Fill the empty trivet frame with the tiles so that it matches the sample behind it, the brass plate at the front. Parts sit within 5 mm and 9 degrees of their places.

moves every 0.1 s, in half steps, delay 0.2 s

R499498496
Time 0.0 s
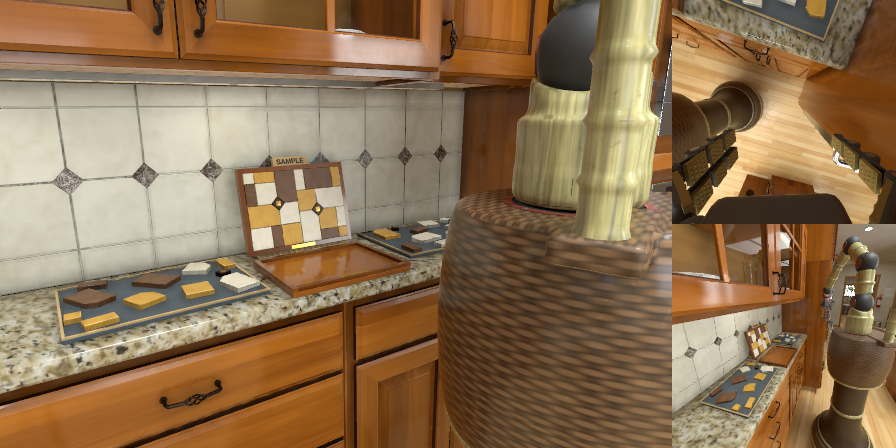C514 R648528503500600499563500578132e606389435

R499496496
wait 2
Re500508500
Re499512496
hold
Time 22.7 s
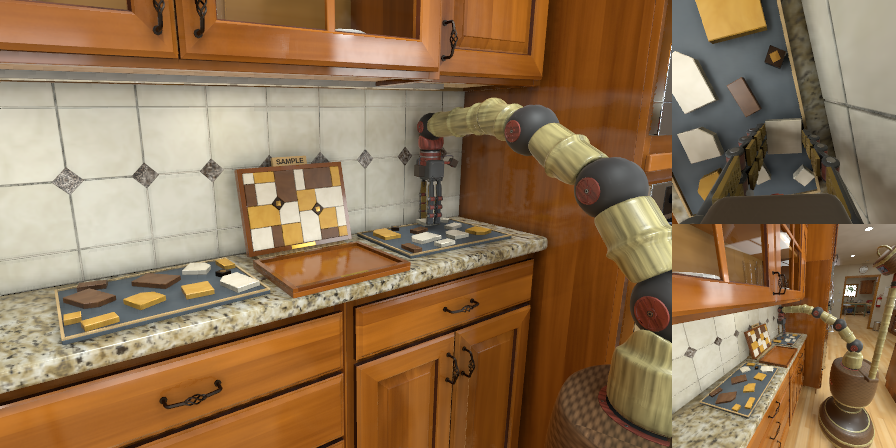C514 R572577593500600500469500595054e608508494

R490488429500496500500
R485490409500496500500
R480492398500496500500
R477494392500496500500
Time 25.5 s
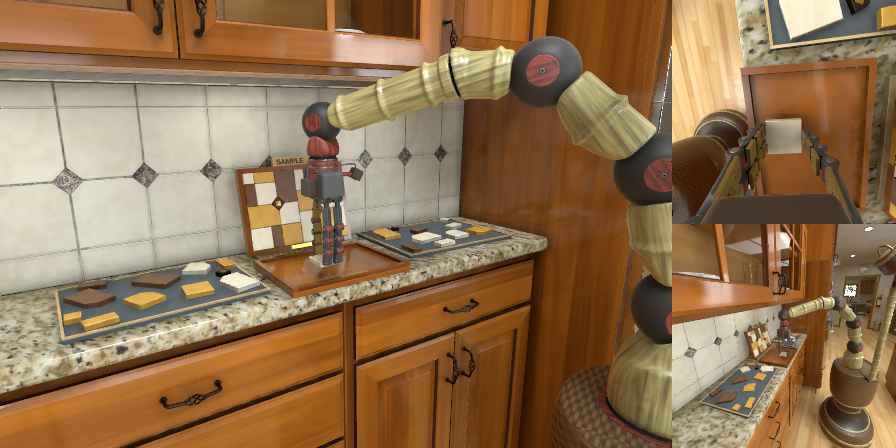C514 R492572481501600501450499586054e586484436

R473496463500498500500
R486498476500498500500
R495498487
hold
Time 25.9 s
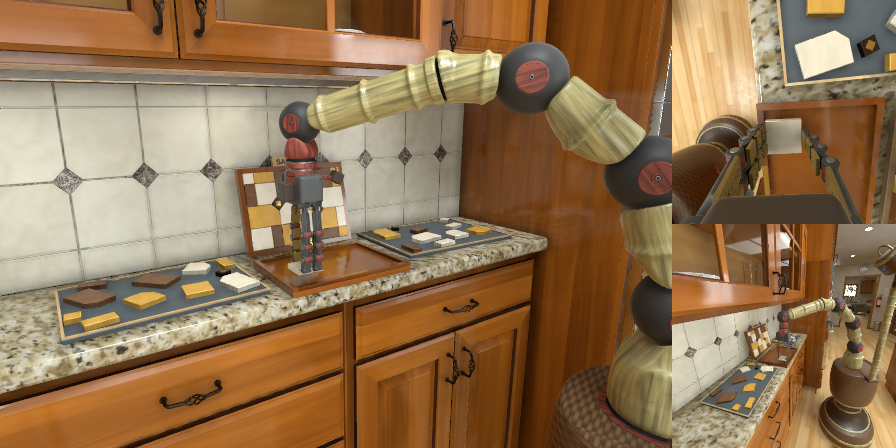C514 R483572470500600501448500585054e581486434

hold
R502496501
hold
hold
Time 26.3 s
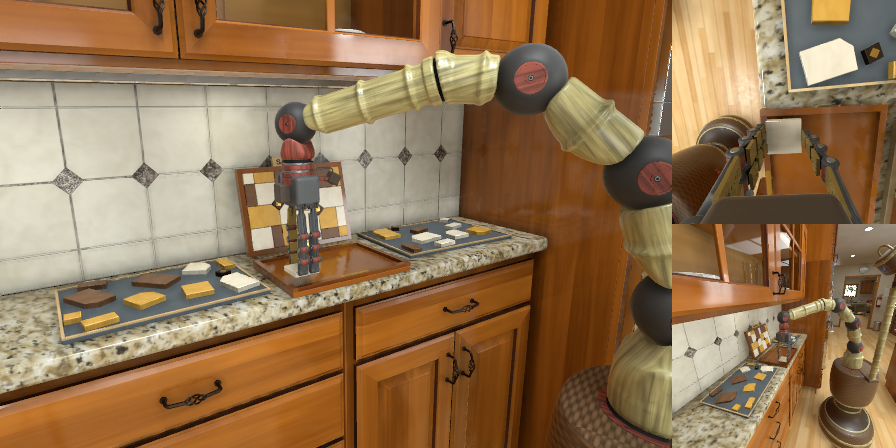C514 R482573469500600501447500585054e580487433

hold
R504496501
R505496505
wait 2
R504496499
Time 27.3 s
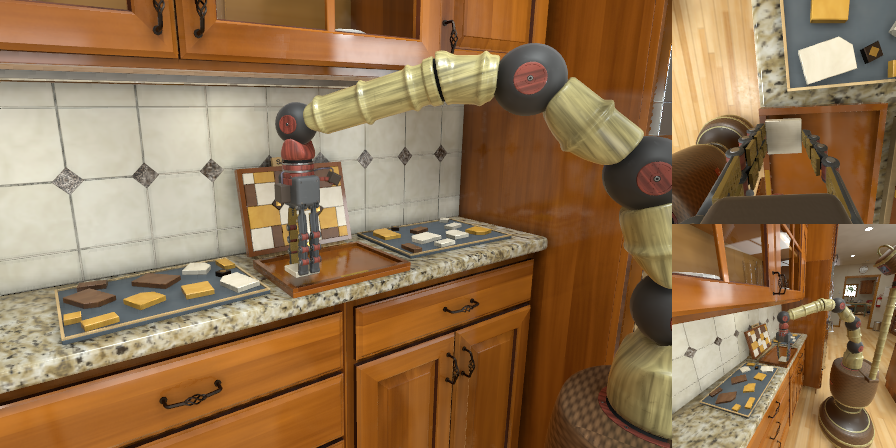C514 R482573469500600501447500585054e580487433

R502510500
R504512499
R504514499
R501516498
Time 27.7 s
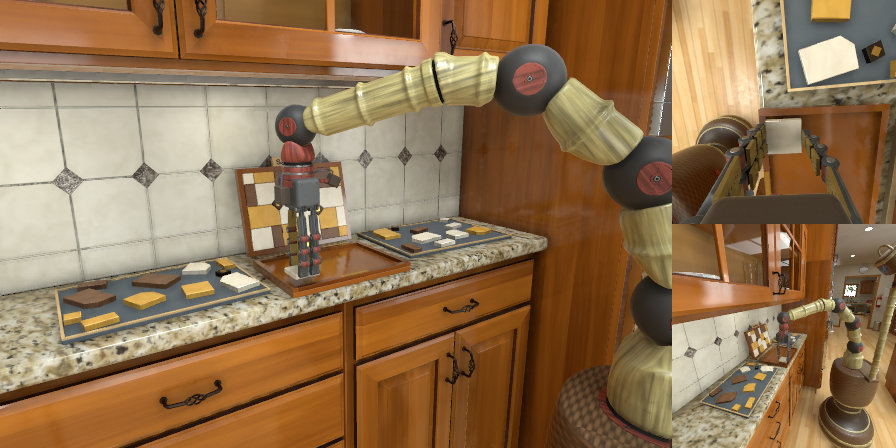C514 R482574469500600501447500585054e580487433

R501512498
R501506498
hold
hold
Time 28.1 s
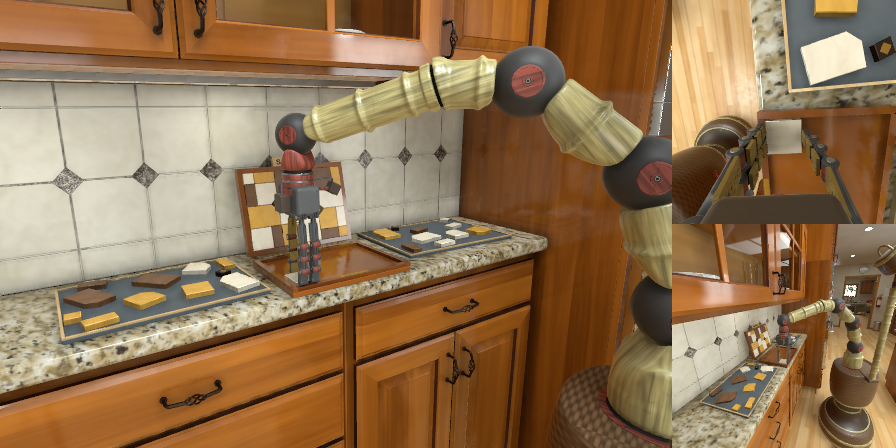C514 R482578469500600501447500585054e579488433

hold
hold
hold
hold
R504498499500500500510
R504498499500500500507
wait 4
R502492500
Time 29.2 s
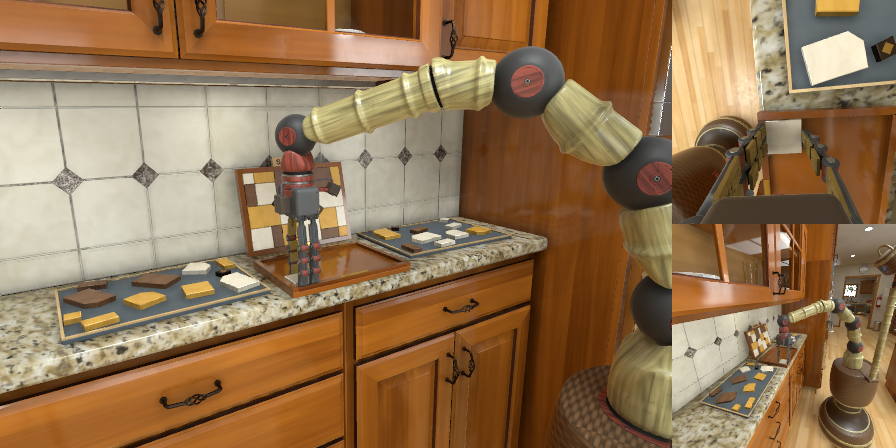C514 R482578468500600500447500585056e579488433

R502484500
R503478503
R509480510
R518484523500500502503
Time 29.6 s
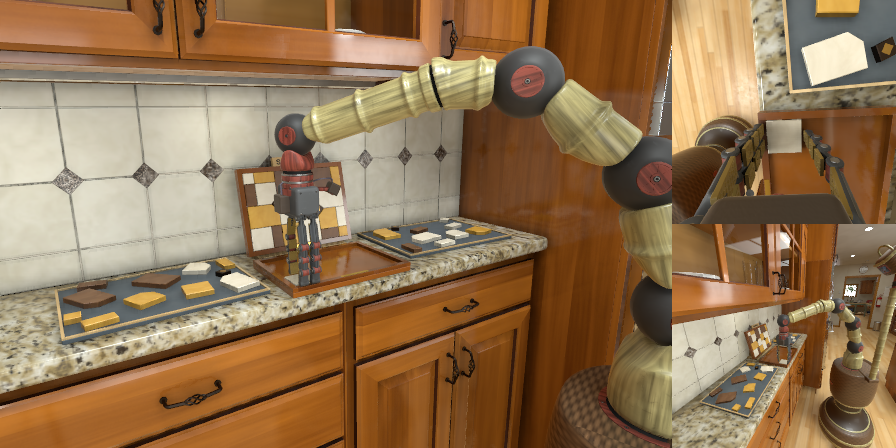C514 R482578468501600500447500585061e579488433

R529486536
R542486550500502500505
R560490562
R572492570500502500504
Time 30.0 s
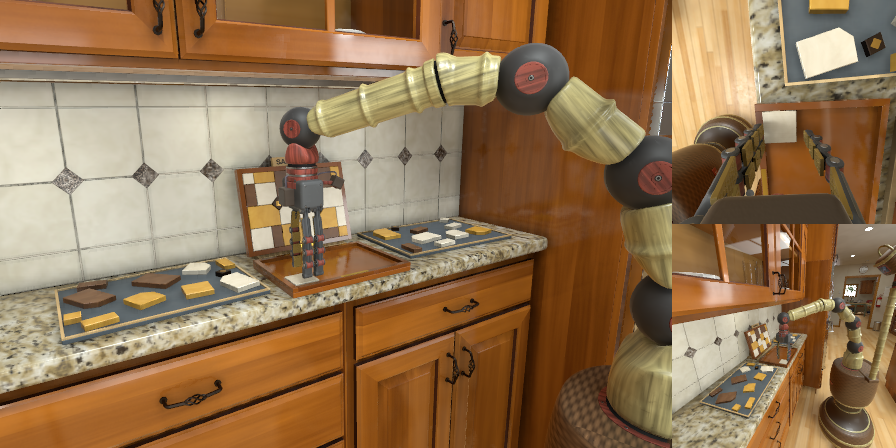C514 R484575472500600501447499585062e582486434

R582494571
R588494570500502500503
R592496567
R592496567502500500503
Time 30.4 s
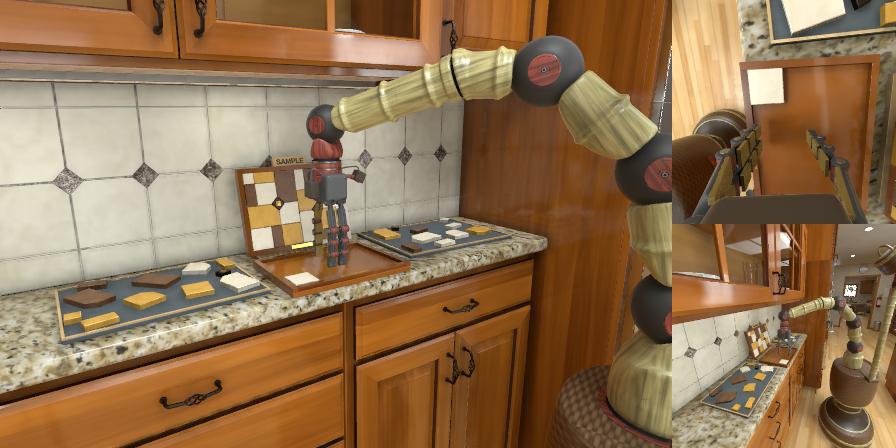C514 R498573486500600500448500586070e590483438

R591496565502500500500
R591496565
R590498568500502498500
R587498572500502498505
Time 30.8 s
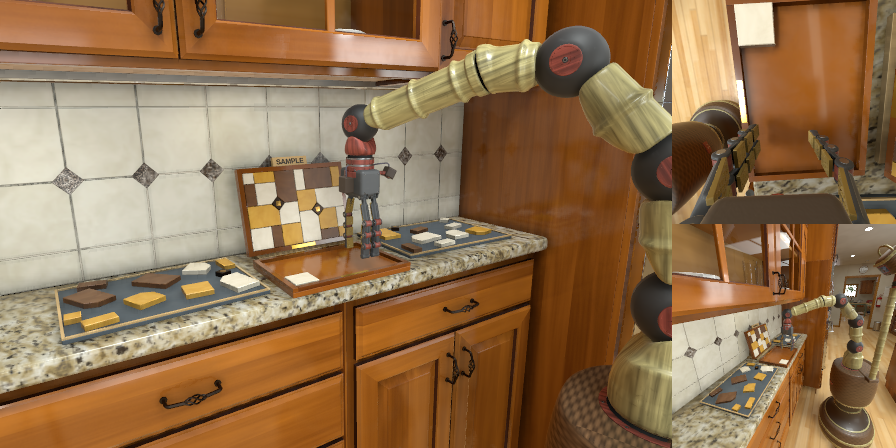C514 R516573499499600500449499586076e600479440

R582498578501502498500
R575496583501502498505
R566496589
R551498597502502500503
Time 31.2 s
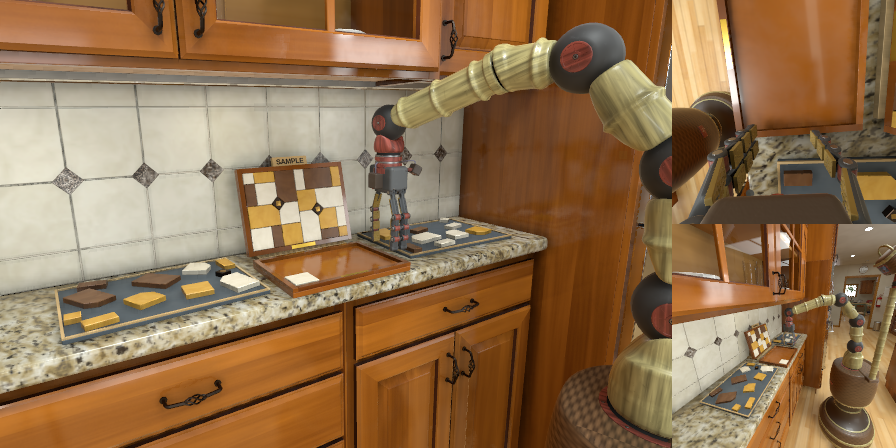C514 R533573514499600500450500586081e607478443

R534500603502502500500
R517498607502502500503
R498498607
R485500602502502500503
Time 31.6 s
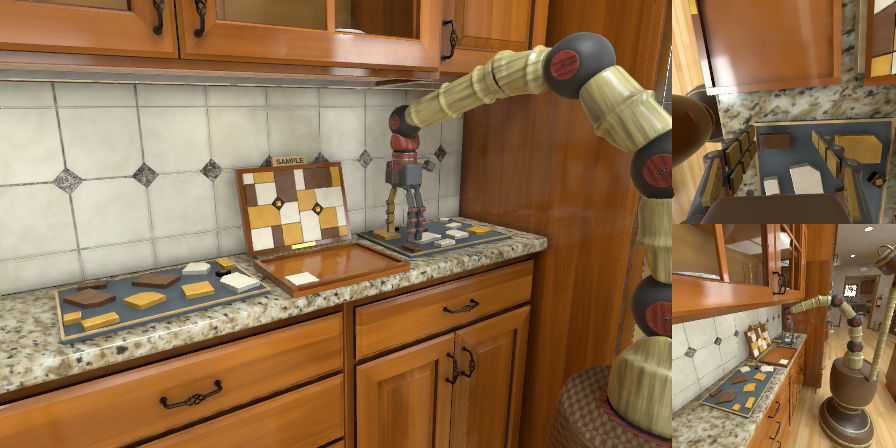C514 R544573533499600500451500587087e607481452

R474500592
R469502577
R471508560
R477512542
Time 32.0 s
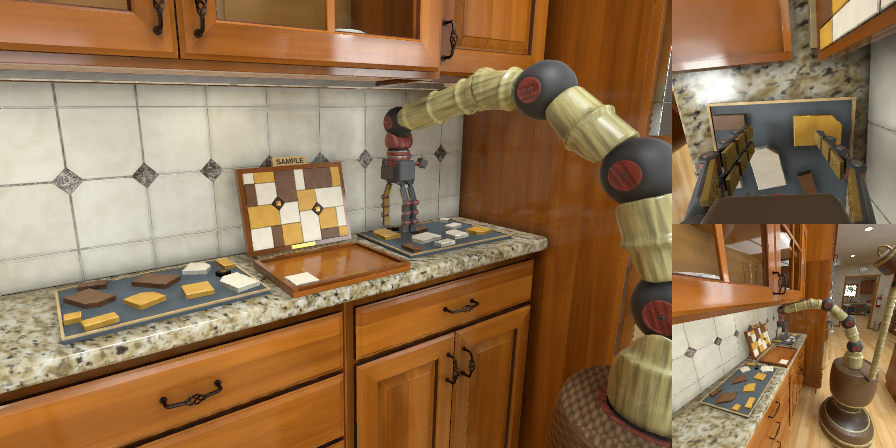C514 R542574554500600499452501588093e600490468

R484510526
R491504512
hold
hold
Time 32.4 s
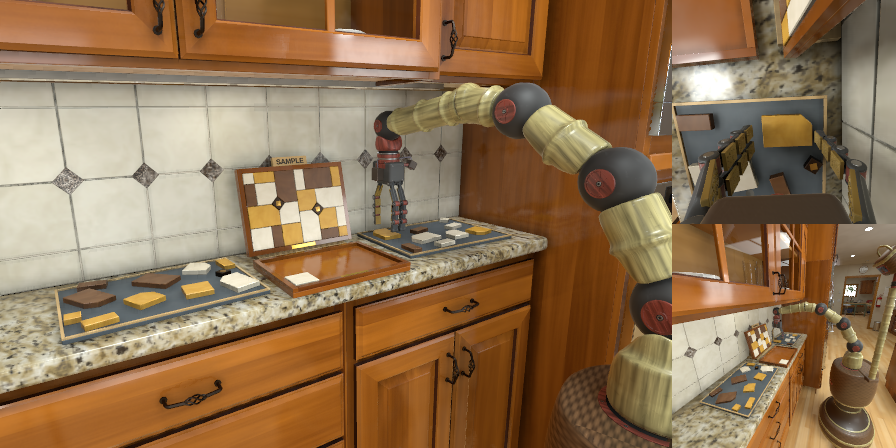C514 R537576565500600499452501588093e595498477

hold
hold
R500498498
hold
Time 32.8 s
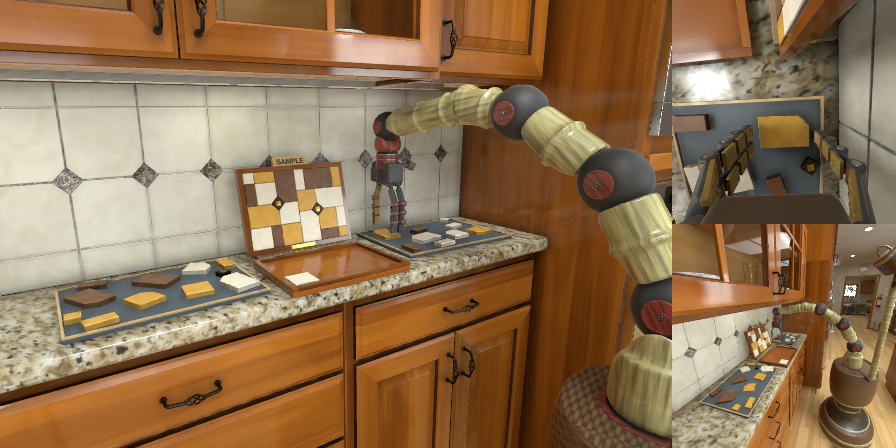C514 R536577565500600500452500588093e595499477

R499496496
R497496495
hold
hold
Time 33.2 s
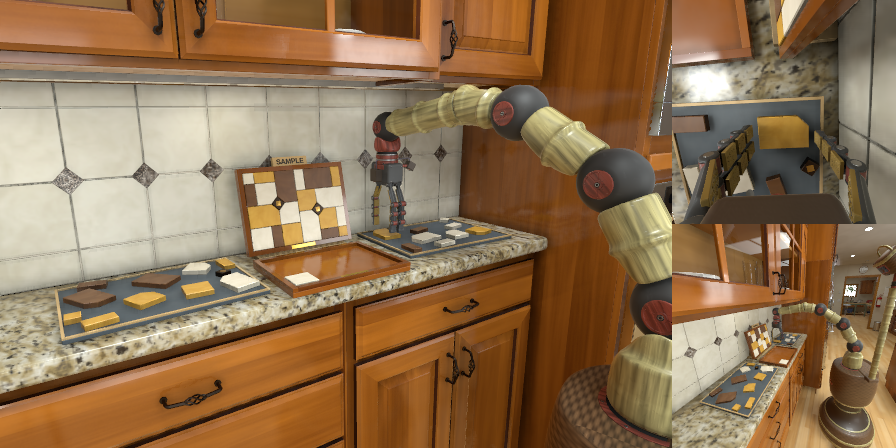C514 R536577565500600500452500588093e595499478

hold
R501502498
R501508498
R501512496
R501512496
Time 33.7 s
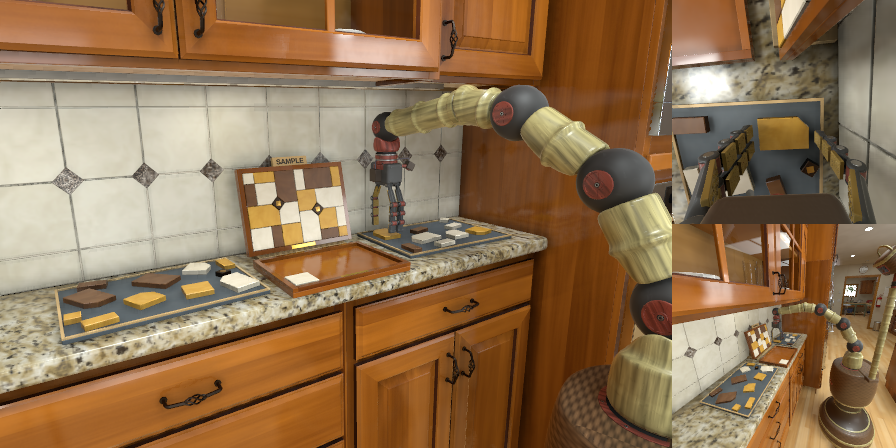C514 R535577565500600500452500588093e594499477

R501510496
R501506498
hold
R500498498
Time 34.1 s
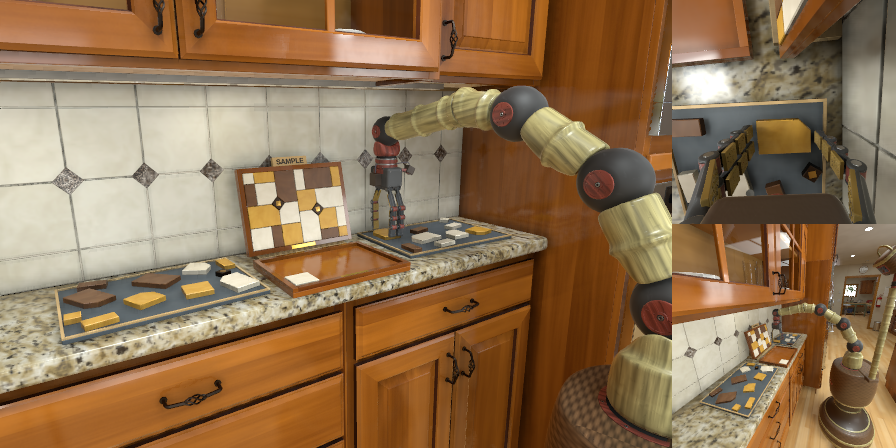C514 R535580565500600500452500588093e594499478

R500496498500502500487
hold
R501496498500500500500
hold
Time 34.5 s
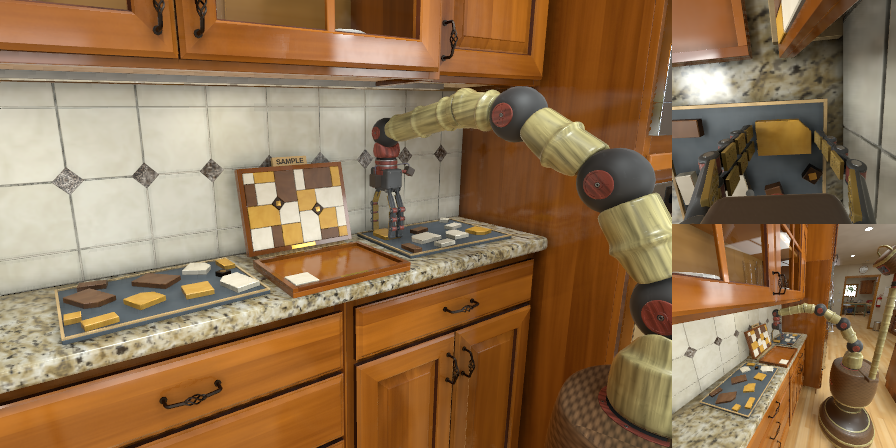C514 R535581565500600500452500588093e594500478

hold
hold
hold
hold
